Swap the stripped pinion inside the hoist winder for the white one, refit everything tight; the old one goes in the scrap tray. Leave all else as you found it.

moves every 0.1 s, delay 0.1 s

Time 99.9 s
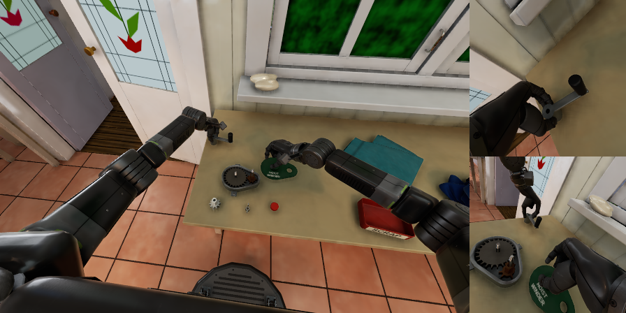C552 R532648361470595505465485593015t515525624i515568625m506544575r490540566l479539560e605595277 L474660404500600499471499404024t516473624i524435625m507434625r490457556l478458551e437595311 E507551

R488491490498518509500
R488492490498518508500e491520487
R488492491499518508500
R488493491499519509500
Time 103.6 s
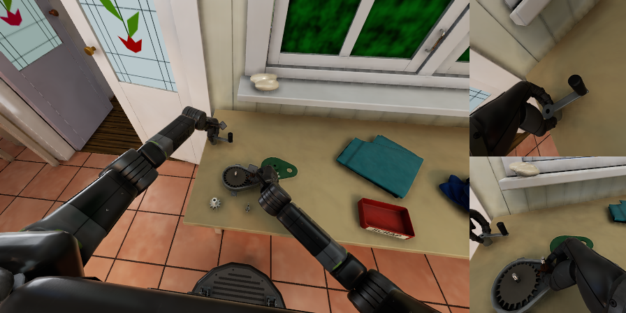C552 R517657351451577541563500577004t515532624i516560626m506544567r490540559l479540553e576627251 L474660404500600499471499404024t516473624i524435625m507434625r490457556l478458551e437595311 E507551

R500463499e504495510
R500462499m500501498r499501499l500501499e504494512
R500463498e503495512
R505470497500502500500
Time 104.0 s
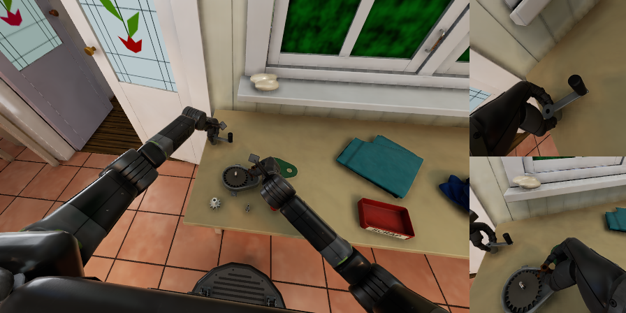C552 R517644351451577541563500577004t515532624i516559626m506544564r490541557l479540552e578626255 L474660404500600499471499404024t516473624i524435625m507434625r490457556l478458551e437595311 E507551

R513478494500503500500t503517494i503481492m500500499r500501499l500501499
R527486490500506500500
R540493485500507500500e524497481
R549500481500508500500e531496473
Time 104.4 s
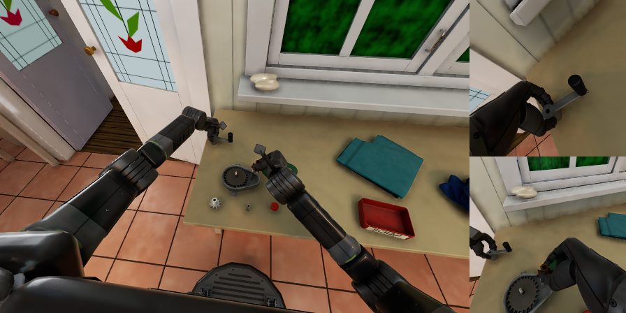C552 R522635349452577543567500575005t515532624i516559625m507545563r490542556l478542551e580625255 L474660404500600499471499404024t516473624i524435625m507434625r490457556l478458551e437595311 E507551

R553503480500508500500e534493468
R554506479500508500500e534491466
R553505480500508500500e533488466
R553506479500509500500e532486465
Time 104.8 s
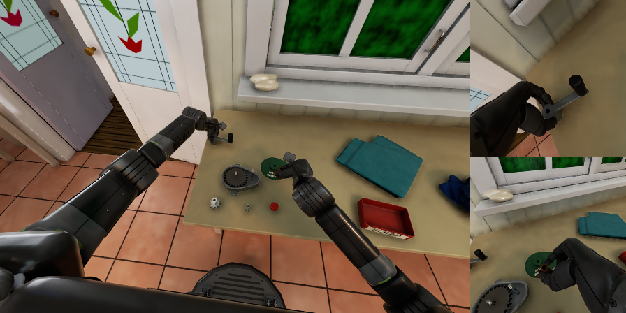C551 R543636341457577548574500567005t516532624i516559625m507545563r490542556l478542551e593622243 L474660405500600499471499404024t516473624i524435625m507434625r490457556l478458551e437595311 E507551

R553505480500509500500e531483465
R554507480500508500500e530480465
R553506480500508500500e528477466
R552506479500508500500e526475468
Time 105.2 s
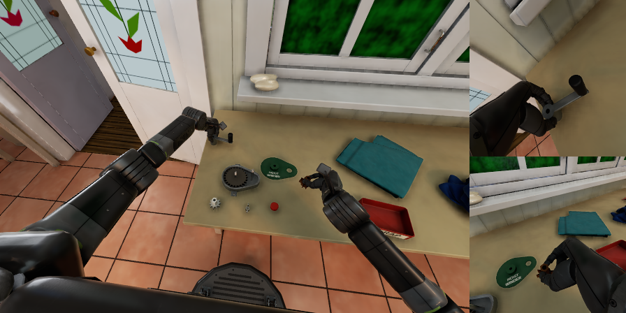C551 R565639334463577553582500558005t516532624i516559625m507545563r490542556l478542551e606616229 L474660405500600499471499404024t516473624i524435625m507434625r490457556l478458551e437595311 E507551

R553505480500508499500e524473469
R553506480500508499500e522471471
R552506480500508500500e520470472
R553507480500509500500e518470474
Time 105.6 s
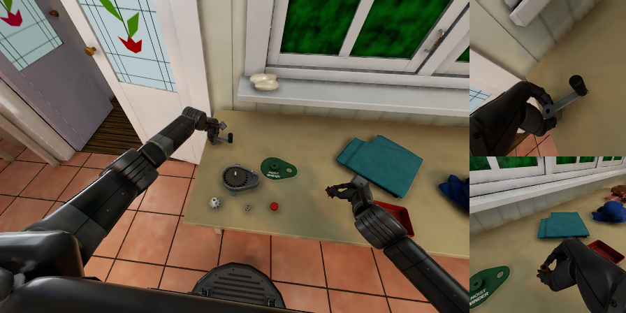C551 R586641326469577556587500549005t516532624i516559625m507545563r490542556l478542551e616605217 L474660405500600499471499404024t515473624i524435625m507434625r490457556l478458551e437595311 E507551

R552506480500509500500e514472477
R552505480500508499500e511473479
R552506480500508499500e508476480
R549506481500508499500e505480483
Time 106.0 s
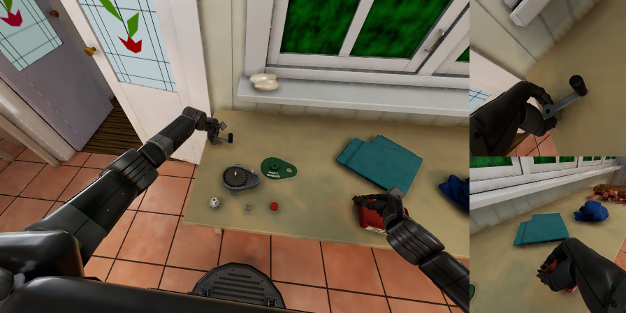C551 R608644318475577559592500538005t516532624i516559625m507545563r490542556l478542551e622593207 L474660405500600500471499404024t515473624i524435625m507434625r490457556l478458551e437595311 E507551

R545505483500508500500
R536503487500506500500
R525502491500504500500
R512500495
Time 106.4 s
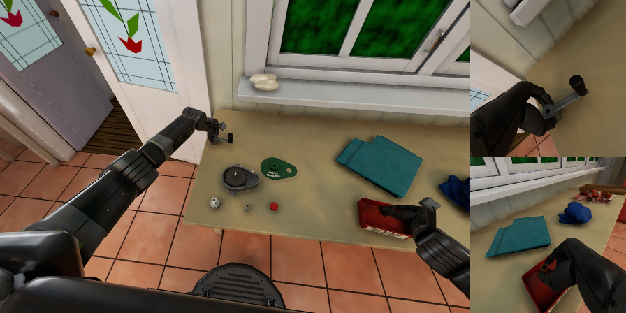C551 R627647311481577562596500529005t516532624i516559625m507545563r490542556l478542551e623586201 L473660405500600500471499404024t515473624i524435625m507434625r490457556l478458551e437595312 E507551

hold
hold
hold
R499499500
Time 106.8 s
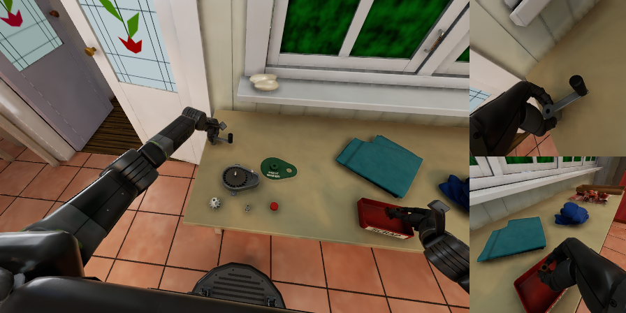C551 R630647310482577562596500527005t516532624i516559625m507545563r490542556l478542551e623585200 L473660405500600500471500404024t515473624i524435625m507434625r490457556l478458551e437595312 E507551

hold
R498499500
hold
hold
hold
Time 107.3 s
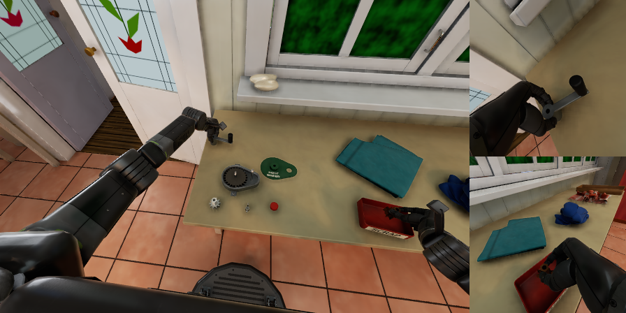C551 R630647310483577562596500527005t516532624i516559625m507545563r490542556l478542551e623586200 L473660405500600500471500404024t515473624i524435625m507434625r490457556l478458551e437595312 E507551

R499500499500504500500
R498501498500508500500e495511501
R497502497500513500500
R497503497500517499500
R497505498500518500500
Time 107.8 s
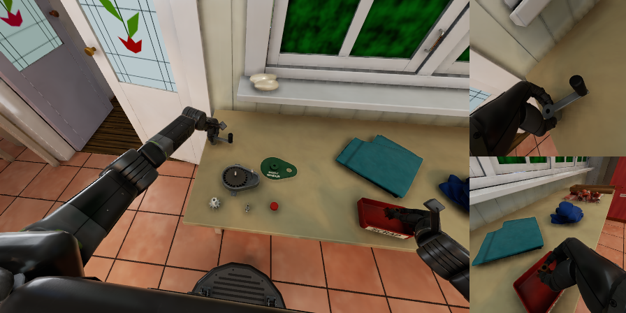C551 R630648309489577563598500518005t516532624i516559625m507545563r490542556l478542551e621590200 L473660405500600500471500404024t515473624i524435625m507434625r490457556l478458551e436595312 E507551

R497509499500516500500
R498518499500510500500e486522508
R499526499
R499524500500501500500
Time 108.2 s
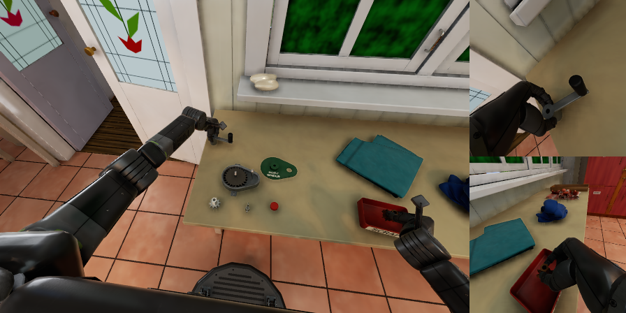C551 R630652309502577564600500497005t516532624i516559625m507545563r490542556l478542551e614601202 L474660405500600500471500404024t515473624i524435625m507434625r490457556l478458551e437595311 E507551

R499516500t501514496i502486495r500501500
R499507500t500505499i501495499
Rt500499500i500501500r500499500
Rt500499500i500501500r500499500
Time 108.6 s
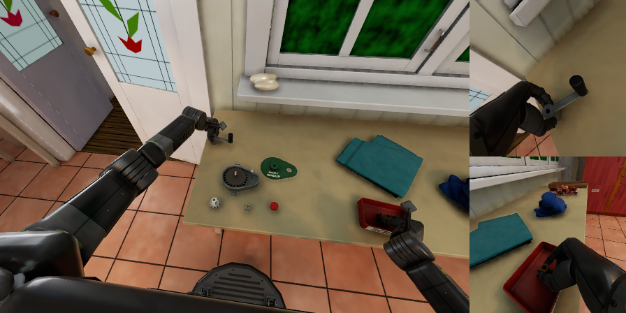C551 R630660309503577564600500496006t515531624i516559625m507545563r490543556l478542551e611605203 L474660405500600500471500404024t515473624i524435625m507434625r490457556l478458551e436595311 E507551

R499499500t501498500i500502500
Rt501498500i500502500
R499499500t500494500i499507500m500500502r500500501l500499501
Rr500498503
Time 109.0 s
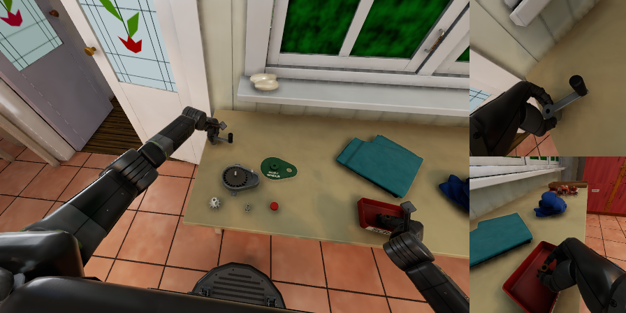C551 R630660309503577564600500496009t516529624i516562626m507545563r490542556l478542551e610605203 L474660405500600500471500404024t515473624i524435625m507434625r490457556l478458551e436595312 E507551

Rt499498500m500499507r500499506l500499504
Ri500502500m500499504r500499504l501499503
R499494500t500501500m500499507r500500503l501499506
R499484500m500500505r500500502
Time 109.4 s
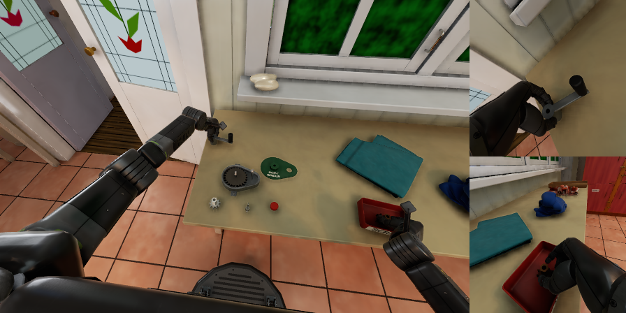C551 R630660309503577564600500496016t515525624i515568626m507544568r490540561l478540554e611605203 L474660405500600500471500404024t515473624i524435625m507434625r490457556l478458551e437595312 E507551

R497477500500499500500m500500505r500500502l500499504e510488499
R494476500500497500500r500500502l500500502e512485498
R484479502500493499500r500500502e510486498
R468484504500488499500r500500502e506491497
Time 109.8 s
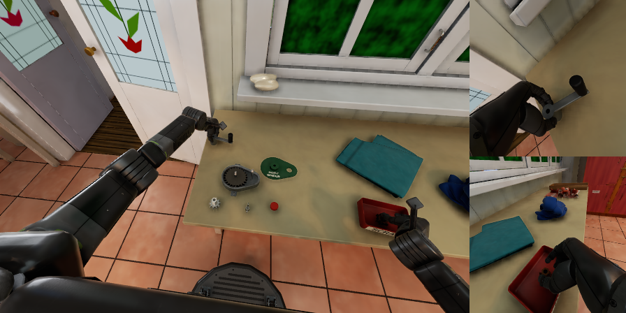C551 R629653309502577564600500497016t515525624i515569626m507543574r490540563l478539559e614601202 L474660405500600500471499404024t515473624i524435625m507434625r490457556l478458551e437595312 E507551

R454490505500485500500r500500502e502497499
R447495505500484500500e498503501
R444498506500484500500e495508504
R443500507500484500500e493511506
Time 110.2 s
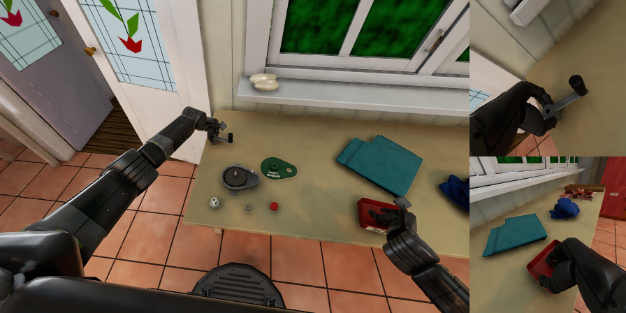C551 R613649311490577563599499516016t515525624i515569626m507543574r490540566l478539559e615600202 L474660405500600500471500404024t515473624i524435625m507434625r490457556l478458551e437595312 E507551

R443500507500485501500e492513508
R444500506500485500500e491514509
R444500506500484500500e490515510
R443501507500484500500e488517512
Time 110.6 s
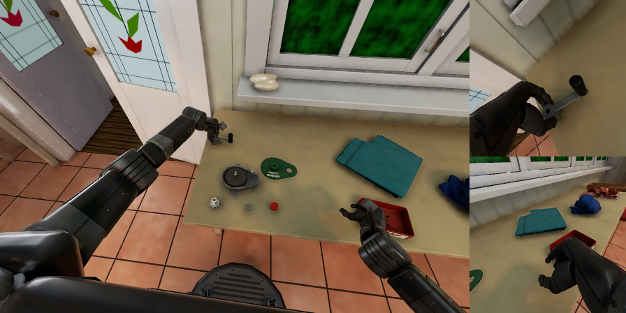C551 R590649313477577560593500536016t515525624i515569626m507543574r490540566l478539559e612605205 L474660405500600500471500404024t515473624i524435625m507434625r490457556l478458551e437595312 E507551

R443500507500485501500e487517514
R443500507500485501500e486518515
R444500507500484500500e485517516
R444501507500484500500e484518518
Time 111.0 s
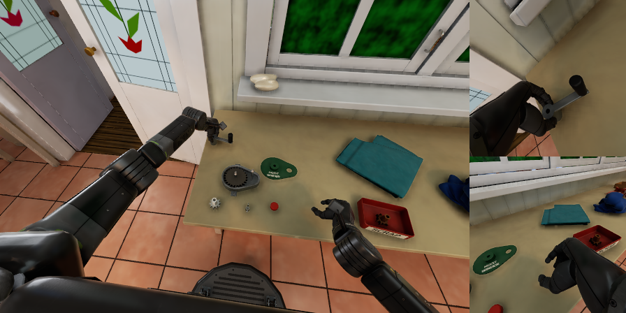C551 R567649316465577554584500555016t515525624i515569626m507543574r490540566l478539559e606612210 L474660405500600500471500404024t515473624i524435625m507434625r490457556l478458551e437595312 E507551

R444501507500485500500e483517520
R443501507500485500500e481517522 Lt504471489i499513496m498514495
R444500507500485500500e481516523
R444500506500484501500e480515524
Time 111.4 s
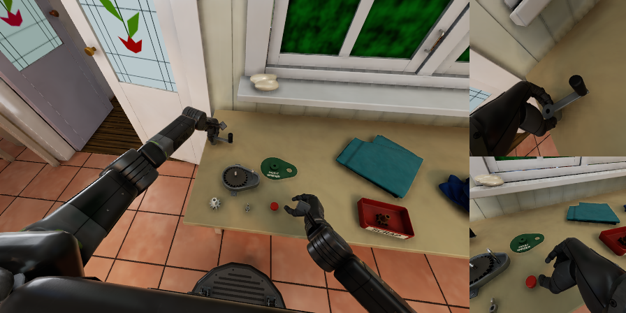C551 R544650318455577545570499571016t515525624i515569626m507543574r490540566l478539559e599620218 L474660405500600500471500404024t516473624i524435625m506434625r490457556l478458551e437595311 E507551

R443500506500484501500e479514525
R443500507500484500500e477512527
R444501507500485500500e476511529
R443501507500485500500e475509530
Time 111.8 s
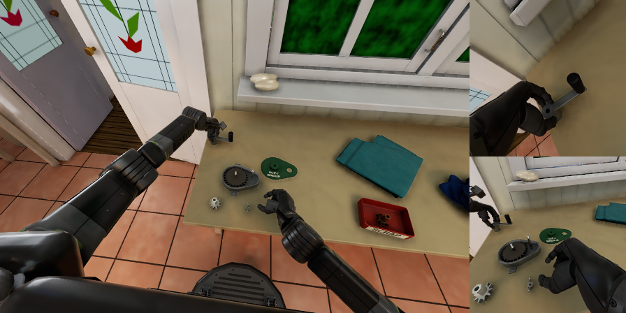C551 R521650320446577534553499585016t515525624i515569626m507543574r490540566l478539559e590625228 L474660405500600500471500404023t517472624i525435625m505434625r490457556l478458551e437595311 E507551

R445501507500485500500e475507530
R448500507500485500500e476505529
R456500505500488500500e479503525
R467499504500491501500 Lt501472489
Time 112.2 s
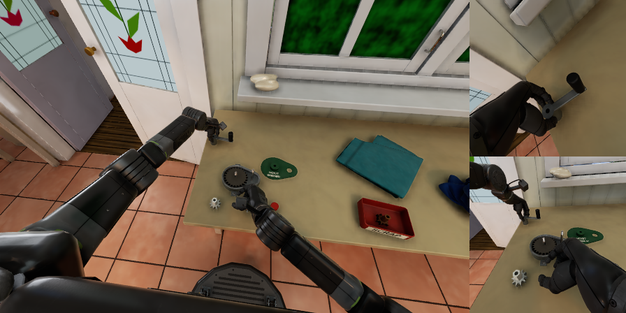C551 R498651323440577522534499594016t515525624i515569626m507543574r490540566l478539559e580629240 L474660405500600500471500404023t517472624i525435625m505434625r490457556l478458551e437595311 E507551

R480499502500495501500
hold
R499499499500499500500
R501499499
